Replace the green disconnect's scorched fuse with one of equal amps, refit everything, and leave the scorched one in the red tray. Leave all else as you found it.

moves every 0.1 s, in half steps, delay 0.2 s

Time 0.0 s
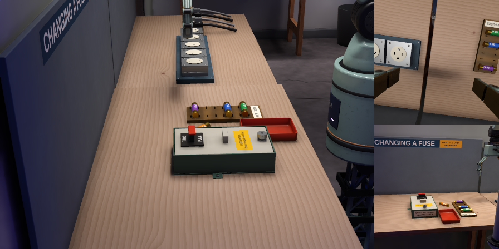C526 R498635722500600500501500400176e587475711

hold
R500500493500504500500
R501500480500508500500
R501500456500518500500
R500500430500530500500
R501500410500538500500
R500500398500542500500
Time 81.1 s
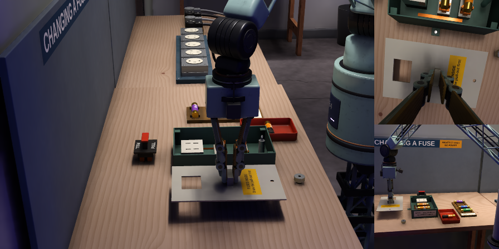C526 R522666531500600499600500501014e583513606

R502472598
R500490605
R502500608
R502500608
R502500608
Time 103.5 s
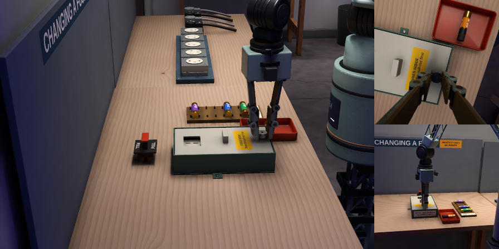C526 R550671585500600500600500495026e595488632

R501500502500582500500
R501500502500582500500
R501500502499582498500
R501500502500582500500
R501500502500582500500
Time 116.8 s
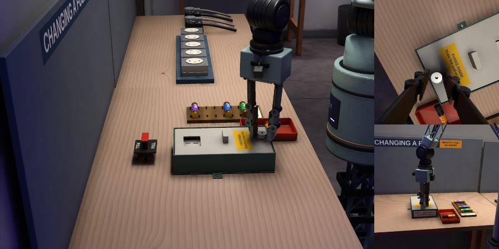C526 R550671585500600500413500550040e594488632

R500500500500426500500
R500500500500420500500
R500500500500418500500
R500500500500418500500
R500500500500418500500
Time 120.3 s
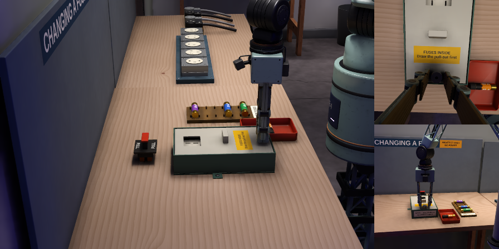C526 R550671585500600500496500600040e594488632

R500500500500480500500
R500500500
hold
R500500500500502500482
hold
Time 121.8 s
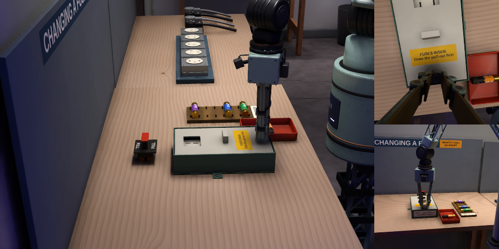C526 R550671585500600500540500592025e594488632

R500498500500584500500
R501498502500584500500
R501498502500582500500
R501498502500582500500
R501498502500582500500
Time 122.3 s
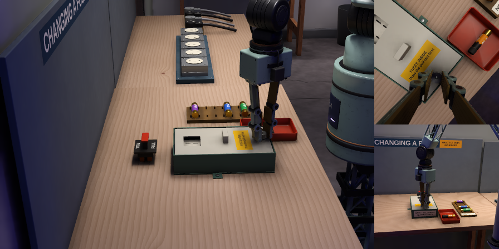C526 R550671585500600500593500537025e594488632

R501498502500582500500
R501498502500582500500
R501498502500584500500
R501498502500584500500
R501498502500582500500
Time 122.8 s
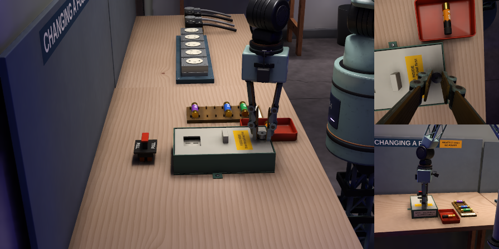C526 R550671585500600500592500461025e594488632

R501498502500582500500
R501498502500582500500
R501498502500582500500
R501498502500582500500
R501498502500582500500
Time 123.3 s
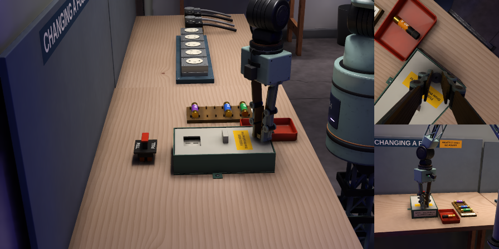C526 R549671585500600500546500411025e594488632

R501498502500582500500
R503498501500584500500
R503498501500584500500
R503498501500584500500
R501498502500584500500
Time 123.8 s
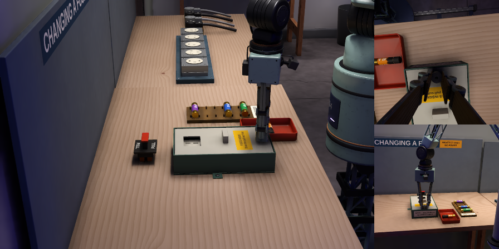C526 R549672585500600500464500407025e594488632

R501498502500586500500
R500500500500588500500
R500500500500590500500
R500500500500586500492
R500500500500574500504
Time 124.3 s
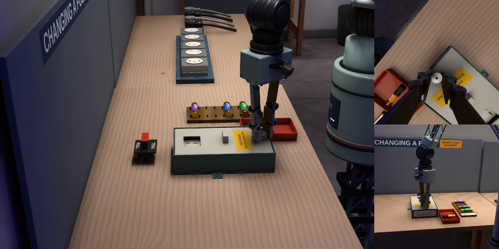C526 R550672585500600500410500457026e594488632

R500498500500554500500
R502498499500534500500
hold
hold
hold
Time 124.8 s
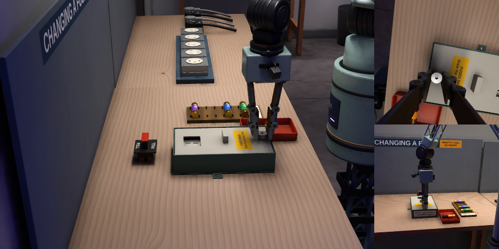C526 R550672585500600500400500495025e594488632

hold
hold
R500498500499504498520
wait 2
R500500500
R500502500500502500500
hold
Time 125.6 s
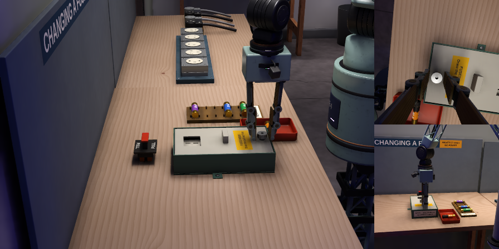C526 R550671585500600500400500497046e594488632

R500492500
R500480500
R494460502500500500506
R484442501
R457442501
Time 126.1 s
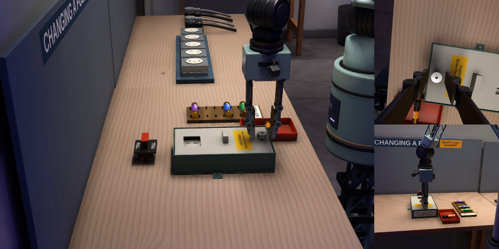C526 R550669585500600500400500498046e596486634

R423466502
R398490500
R389500501
R390500503
R387502502
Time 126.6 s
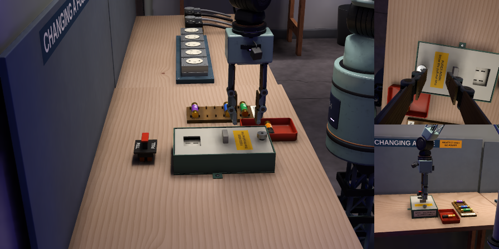C526 R532659585501600500400501498052e589488639

R387504502499502503500
R387502502
R387502502
R387502502
R387504502
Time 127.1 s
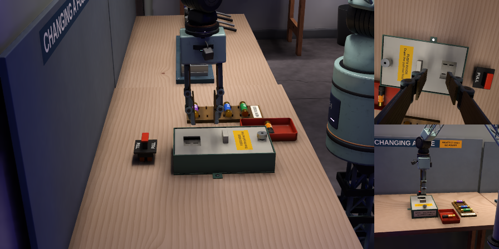C526 R502658586502600500400502499052e572498639

R387504502
R392506502
R401510501
R425518501
R460526501
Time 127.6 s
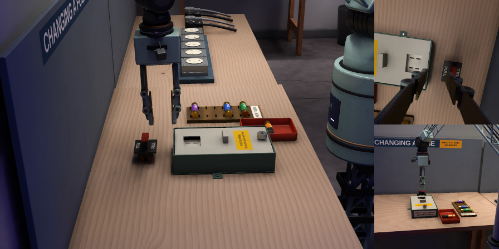C526 R473659587502600500400502498052e555512639

R486522500
R497512499
hold
hold
hold
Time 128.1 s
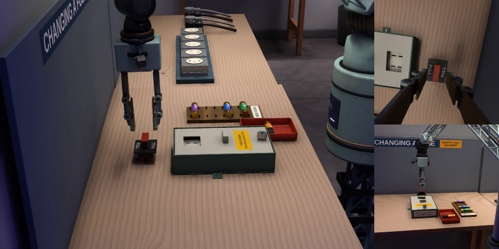C526 R465663587501600500400501498052e551516638

R500510500
R500520500
R502532499
R502538499500502500500
R502540499
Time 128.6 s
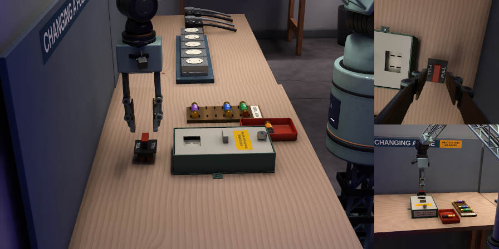C526 R465665587500600500400500498052e551517638

R500540500
R500532500
R500522500
R500510500
hold
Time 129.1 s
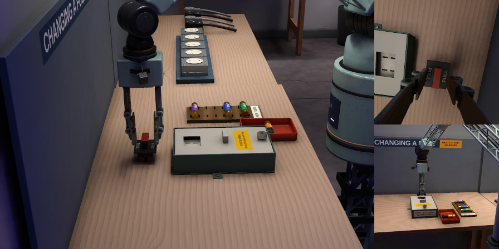C526 R466675587501600500400501499052e548522636

hold
R500500500500500500460
R500500500500500500460
R500500500500500500460
R500500500500500500460
R500500500500500500466
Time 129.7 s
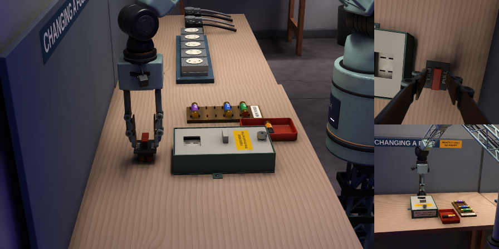C526 R466676587500600500400500499041e548522636

hold
hold
hold
hold
hold
